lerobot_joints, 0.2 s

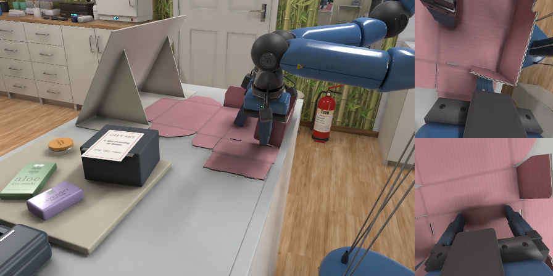R joints -34 22 63 -12 -69 38, 559 50 19, 35 -1 -94, -2 -100 0, 94. L joints 7 7 88 15 -97 -97, 473 205 31, -1 -25 -97, -100 3 0, 0. Torso joints 845. Base. Camera 378 935 381, 28 -85 -44, -94 -33 3
{"right_j1.pos": -33.6, "right_j2.pos": 22.2, "right_j3.pos": 63.4, "right_j4.pos": -12.4, "right_j5.pos": -69.2, "right_j6.pos": 37.7, "right_grip.pos": 100, "left_j1.pos": 6.7, "left_j2.pos": 7.1, "left_j3.pos": 88.1, "left_j4.pos": 14.7, "left_j5.pos": -97.3, "left_j6.pos": -96.8, "left_grip.pos": 0, "t1.pos": 845.1, "forward.pos": 0.0, "left.pos": 0.0, "turn_left.pos": 0.0}

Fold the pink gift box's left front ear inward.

{"right_j1.pos": -33.4, "right_j2.pos": 23.1, "right_j3.pos": 59.6, "right_j4.pos": -12.2, "right_j5.pos": -66.8, "right_j6.pos": 38.0, "right_grip.pos": 100, "left_j1.pos": 3.6, "left_j2.pos": 7.0, "left_j3.pos": 87.9, "left_j4.pos": 15.1, "left_j5.pos": -96.3, "left_j6.pos": -93.7, "left_grip.pos": 0, "t1.pos": 844.1, "forward.pos": -0.1, "left.pos": -0.1, "turn_left.pos": 0.0}
